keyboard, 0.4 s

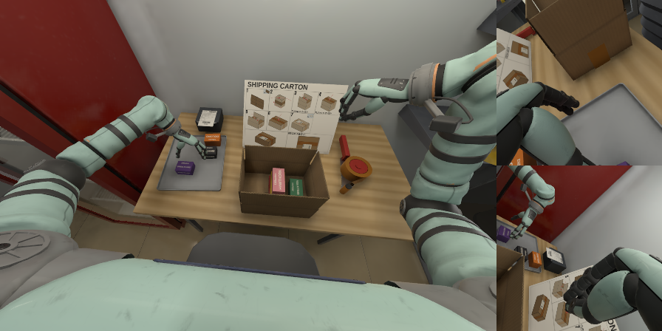R 223 259 305, -20 97 17, -74 -26 62, 0, tips 10 35 104, 18 41 105, 3 42 105. L -223 523 385, -13 96 -24, -99 -15 -8, 81, tips 13 10 103, 18 -89 104, 4 -89 105. Base. Camera 646, 0 84 55, 100 0 0

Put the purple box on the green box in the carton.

L> a53 f42 w12 e10
